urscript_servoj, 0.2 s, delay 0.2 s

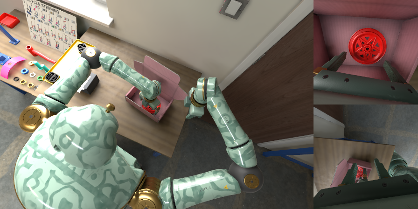R joints 133 45 -96 105 -110 122 -101, 498 -213 1007, -1 -1 -100, -88 -47 2, 50. L joints 112 9 -102 97 123 -94 103, 478 -15 821, 0 0 -100, -20 -98 0, 110. Torso joints 183. Base. Camera 191 -155 1641, 36 12 -93, 53 -84 10
servoj([2.3223, 0.7928, -1.6756, 1.8323, -1.9251, 2.1366, -1.7546]) # right
rq_move(139) # right
servoj([1.9474, 0.1642, -1.7734, 1.6879, 2.1420, -1.6491, 1.7991]) # left
rq_move(0) # left
set_torso([0.183])
set_base([0.000, 0.000, 0.0000])

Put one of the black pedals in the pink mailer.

servoj([2.3220, 0.7906, -1.6754, 1.8318, -1.9251, 2.1367, -1.7532]) # right
servoj([2.0940, 0.2682, -1.7210, 1.7911, 2.3240, -1.7386, 1.7660]) # left
set_base([0.000, 0.000, 0.0001])
